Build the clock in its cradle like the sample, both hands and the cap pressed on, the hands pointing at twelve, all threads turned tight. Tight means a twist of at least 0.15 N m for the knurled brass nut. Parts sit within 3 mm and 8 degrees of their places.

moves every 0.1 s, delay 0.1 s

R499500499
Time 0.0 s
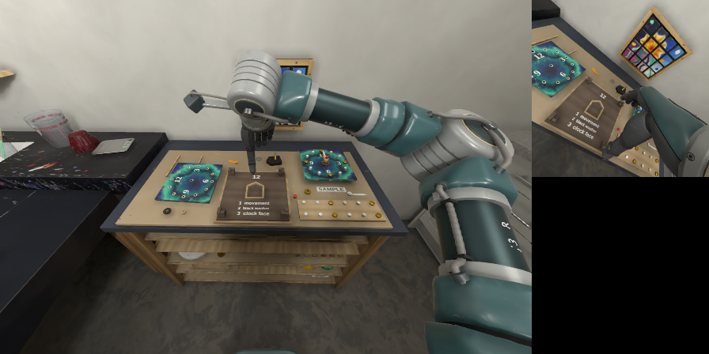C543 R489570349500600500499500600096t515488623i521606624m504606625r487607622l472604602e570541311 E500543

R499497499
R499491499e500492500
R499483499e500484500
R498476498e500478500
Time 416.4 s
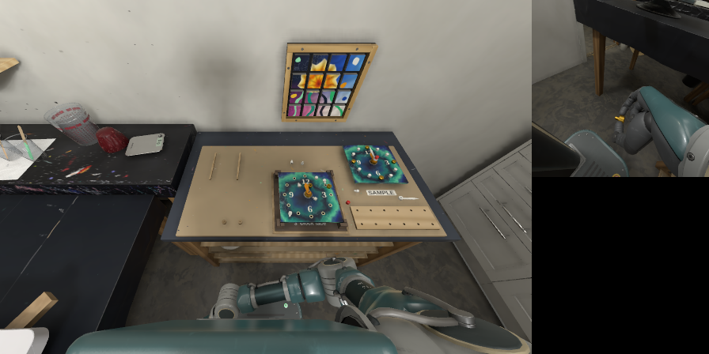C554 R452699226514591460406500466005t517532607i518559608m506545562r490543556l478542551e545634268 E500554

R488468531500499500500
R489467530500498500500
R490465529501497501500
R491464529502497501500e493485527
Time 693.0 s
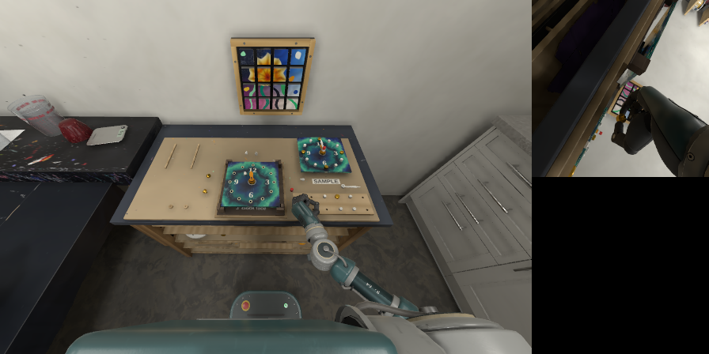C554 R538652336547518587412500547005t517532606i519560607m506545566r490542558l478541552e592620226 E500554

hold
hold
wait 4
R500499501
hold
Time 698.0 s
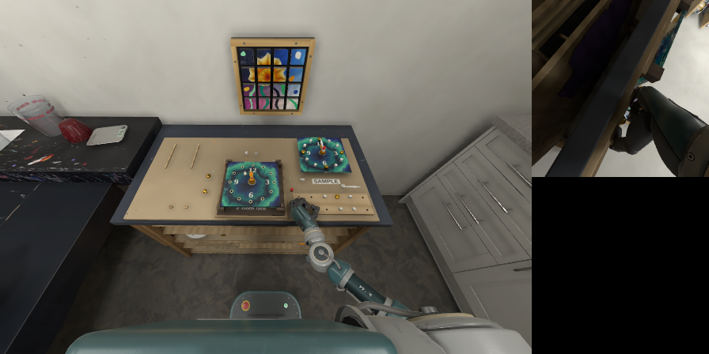C554 R538658336547518587412500547019t517523607i517570607m506544573r490539563l478540557e590622225 E500554

Rr500500502
hold
Rr500501501l500499501
Rr500501501
R500499500
R500498500l501500501
R499496500
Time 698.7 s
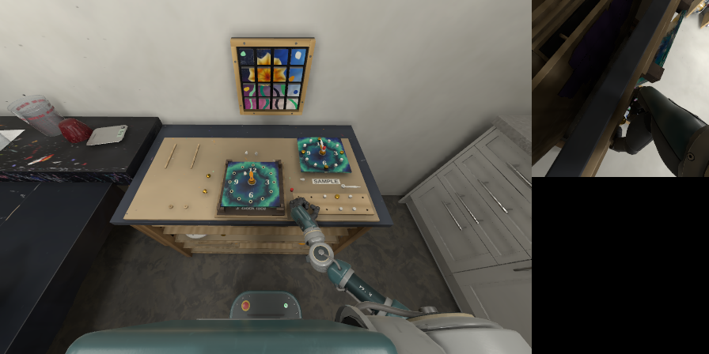C554 R538658336547518587412500547019t517523606i517570607m506543574r490540566l478539559e590621225 E500554

R499494499
R499491499
R499488499
R499485499
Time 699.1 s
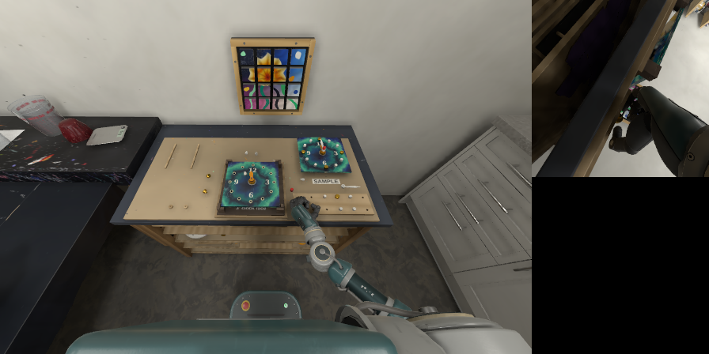C554 R538655336547518587412500547019t517523606i517570607m506543574r490540566l479539559e591621225 E500554

R499485499
R499487500
R499490500
R499493500
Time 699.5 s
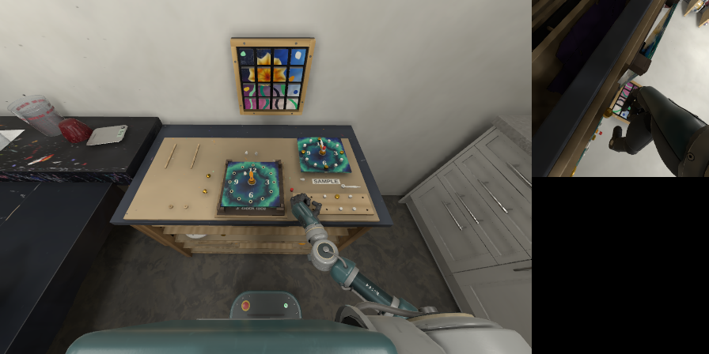C554 R538650336547518587412500547019t517523606i517570607m506543574r490540566l479539559e593619226 E500554

hold
hold
R499499499500500501500
R499498500497501503500
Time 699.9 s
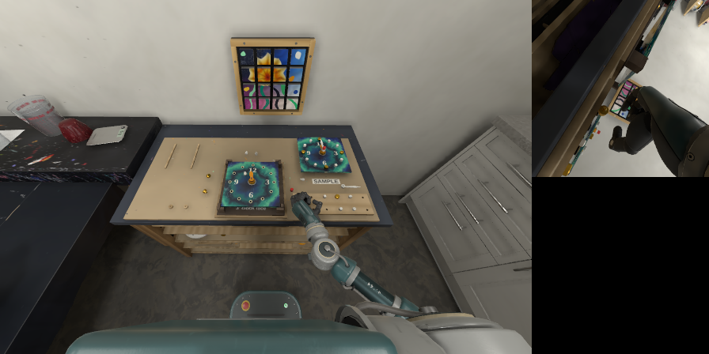C554 R538648336547518587412500547019t517523606i517570607m506543574r490540566l479539559e593619226 E500554

R498496500493502505500
R498494500489503506500
R498494500487503508500
R498493501485503509500
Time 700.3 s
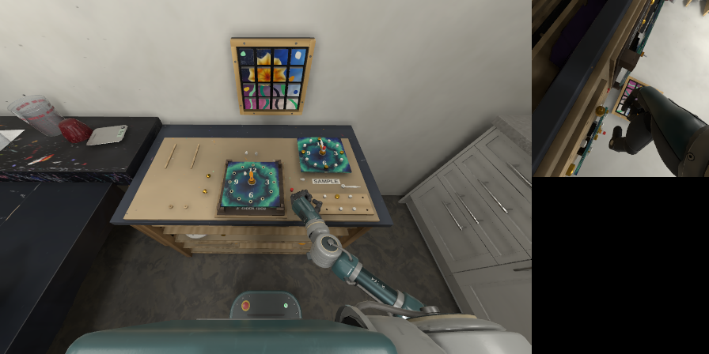C554 R538647336548531582414499550019t517523606i517570607m506543574r490540566l479539559e595618228 E500554

R498493501484504510500
R498493500483504510500
R498493500483504511500
R499493500484503511500
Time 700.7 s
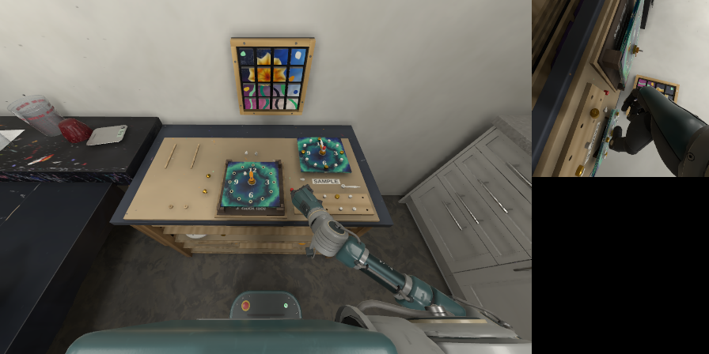C554 R537645336545558568417499555019t517523606i517570607m506543574r490540566l479539559e600613239 E500554

R499494501484503511500
R499495501483503510500
R500496500483502510500
R500499499483499510500
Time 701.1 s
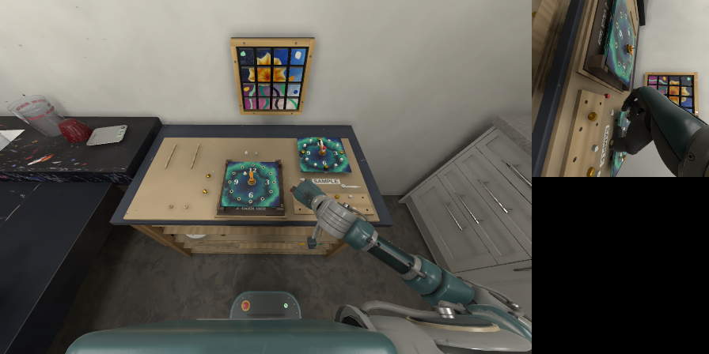C554 R537644336537578551419500559019t517523606i517570607m506543574r490540566l479539559e604608247 E500554

R501502499484497511500
R501503499484496511500
R501503499484496511500
R500503499483497511500
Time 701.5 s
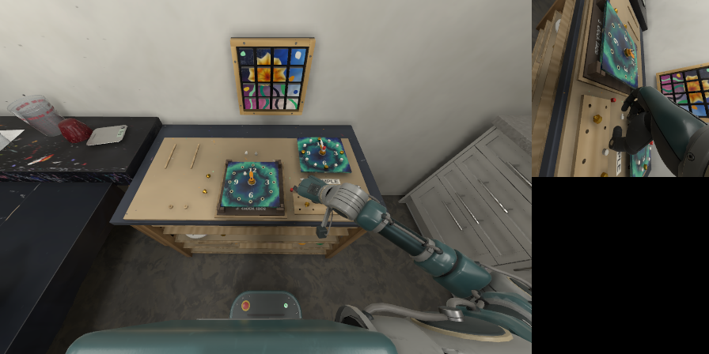C554 R537646335524590535416501555019t517523606i517570607m506543574r490540566l479539559e607602251 E500554

R500503499483497510500
R500503499484497510500
R501503499486497509500
R501502499489497508500
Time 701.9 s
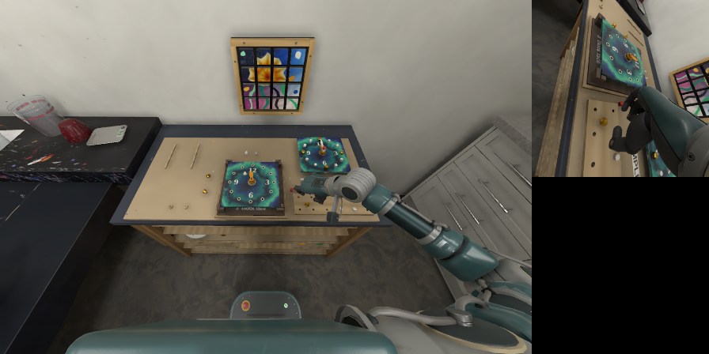C554 R537648334508599512414501550019t517523606i517570607m506543574r490540566l479539559e609597256 E500554

R500502499491497507500
R499501499493498505500
R499501499495499503500
R499500499497500501500
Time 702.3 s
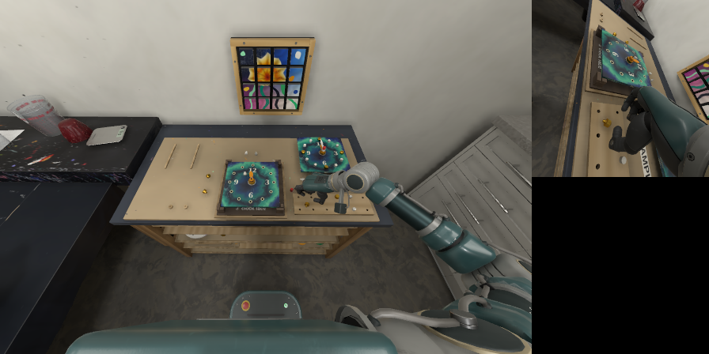C554 R537649333500600501412500548019t517523606i517570607m506543574r490540566l479539559e608597258 E500554

hold
R498499499500500500500
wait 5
R499500498
R499501498
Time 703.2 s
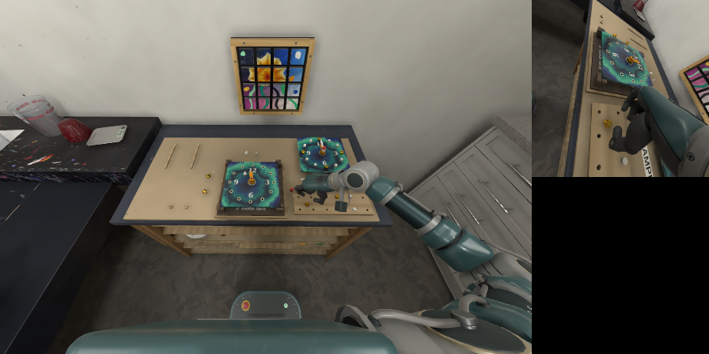C554 R537649333500600500412500548019t517523606i517570607m506543574r490540566l479539559e608597258 E500554

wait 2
R499499499
R499501499
R500508498
R500517498
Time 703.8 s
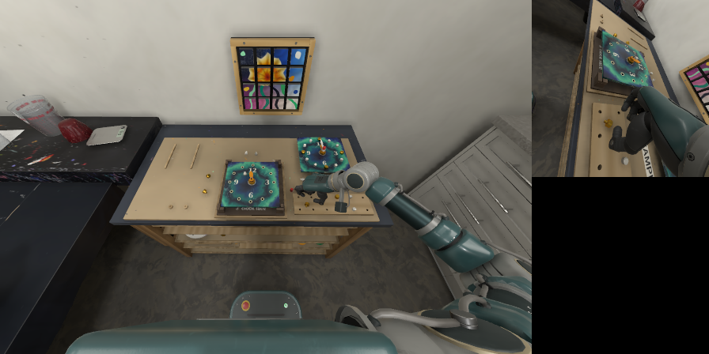C554 R537649333500600500412500548019t517523606i517570607m506543574r490540566l479539559e608598258 E500554

R500518498
R500514498
R500507499
hold
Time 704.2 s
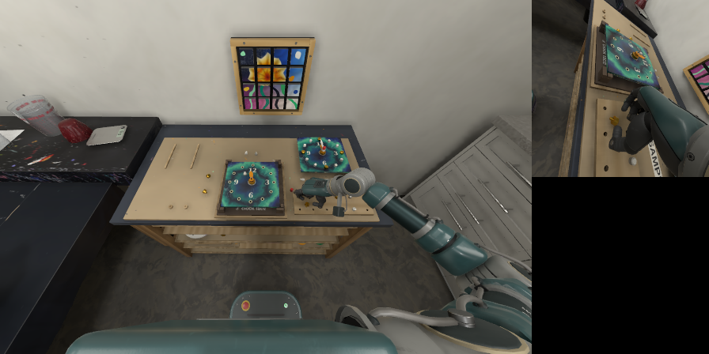C554 R537656333500600500412500548019t517523606i517570607m506543574r490540566l479539560e607600257 E500554

hold
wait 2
R499501499500498500500t500501500i500499500
R499503499500496500500t500503499i500497499m500500499r500500499l500500499
R499505499500495500500t500501500i499500500m499500500r500500501l500499500
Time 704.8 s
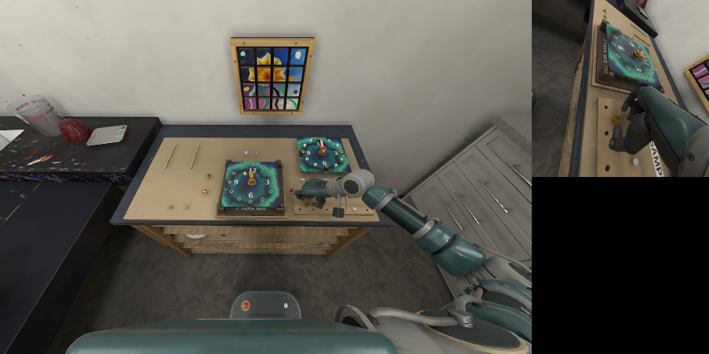C554 R538657333500600500411500546018t517523606i517570607m506543574r490540566l479539559e607600257 E500554

R499505499t500503500i500497500m500500499r500500499l500500499
R499505500t500499501i500500501m500500501r500500501l500500501
R499505499t500502500i500497500m500500499r500500499l500500499
R499505499t500500501i500501500m500500501r500500501l500500501
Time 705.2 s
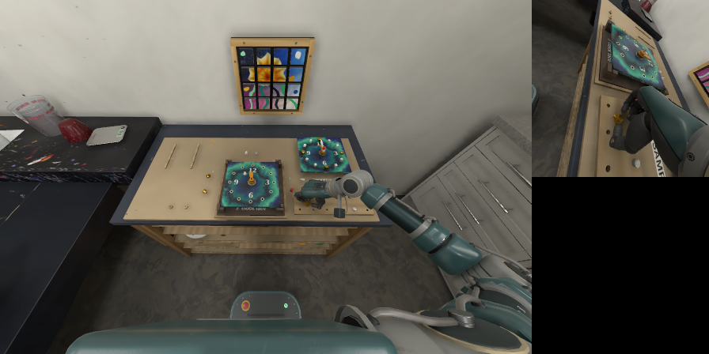C554 R538659333500600500410500543015t517525606i517568607m506543574r490540566l479539559e606601258 E500554

R499504499t500501500i500501500
R499503499t500499500
R499503499
R499503499
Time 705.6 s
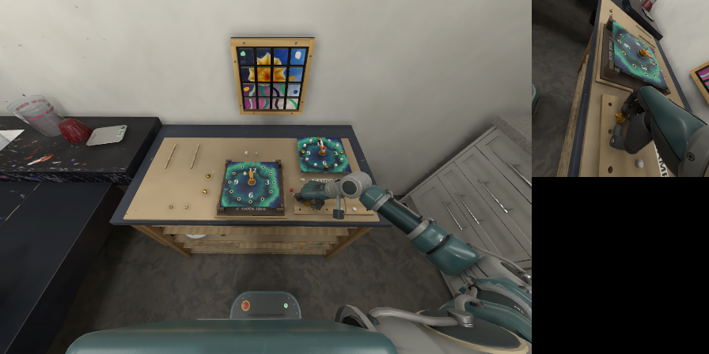C554 R538661333500600500410500543015t517526606i517568607m506543575r490540567l479539560e606602258 E500554

hold
R499501499
R499502499
R499499499
hold
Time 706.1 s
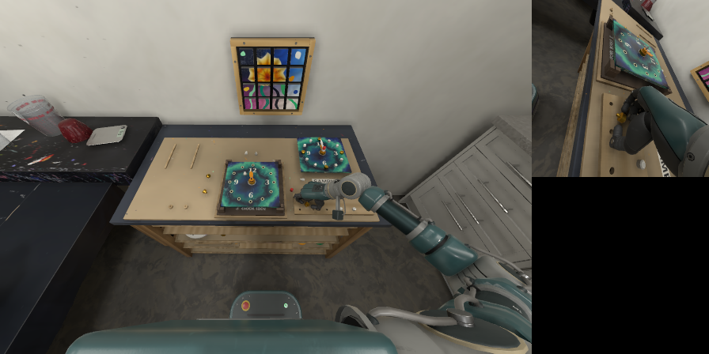C554 R537662333500600500410500543016t517525606i517568607m506543575r490540567l479539560e606602258 E500554

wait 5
R499500500
R499501500500500499500
hold
hold
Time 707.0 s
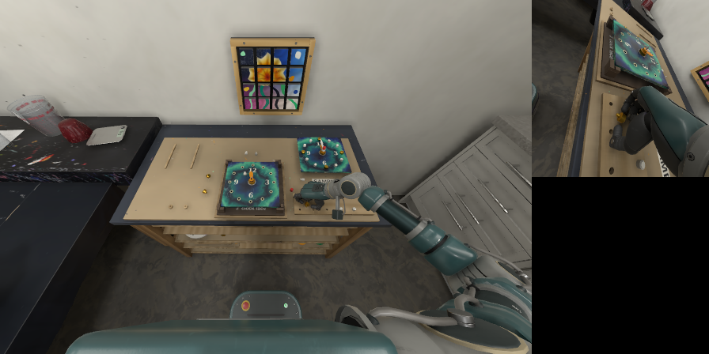C554 R537662333500600500410500543016t517525606i517568607m506543575r490540567l479539560e606602258 E500554

Rt500501500
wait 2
R499499499t500505500i500496501
R499498499
Ri500495500
Ri501495500
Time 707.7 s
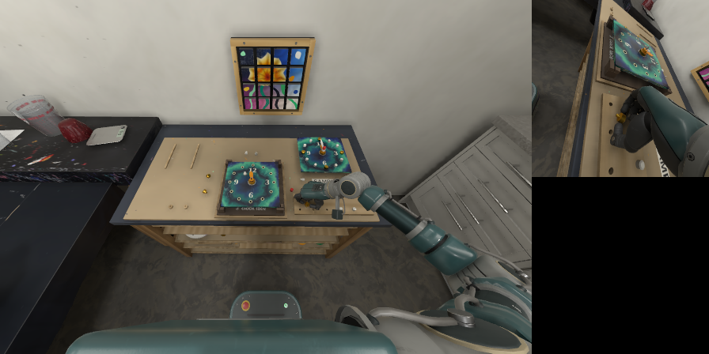C554 R537661333500600500410500543009t517530606i517565608m506543575r490540567l479539560e606602258 E500554

Rt501501500i501495500
Rt500502500i500495500
Ri500499500
Rt500501499i500498499m500500499r500500499l500500499
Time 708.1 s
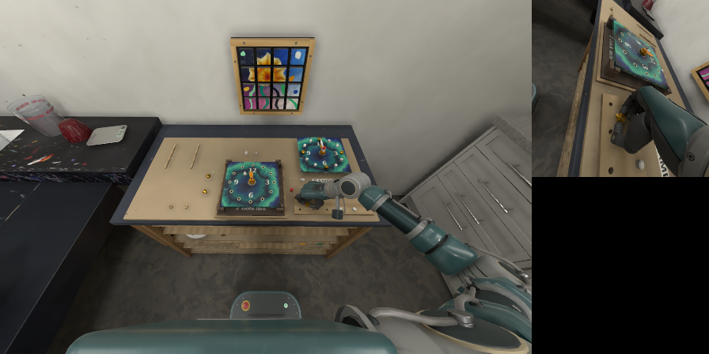C554 R537661333500600500410500543006t517531607i518561608m506543575r490540567l479539560e606602258 E500554

Rt501504498i501495497m500500497r500500497l501500497
Rt501506497i502493496
Rm500500497r500500497l501501497
Rt500507497i501492497m500500497r500500497
